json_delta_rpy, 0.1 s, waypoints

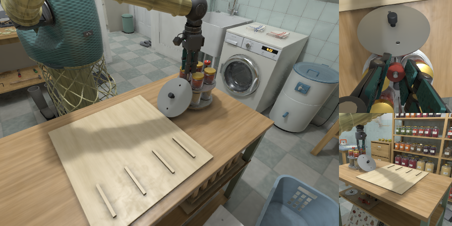R 833 37 199, 1 0 -100, -78 63 0, 26. Base. Camera 1171 -624 565, -41 64 -65, 82 57 3

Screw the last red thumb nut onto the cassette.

{"arm": {"position": {"x": -0.7, "y": 0.0, "z": -0.1}, "rotation": {"roll": 0.0, "pitch": 0.0, "yaw": -14.8}, "grip": 0.18}, "base": {"forward": 0.0, "left": 0.0, "turn_left": 0.1}}
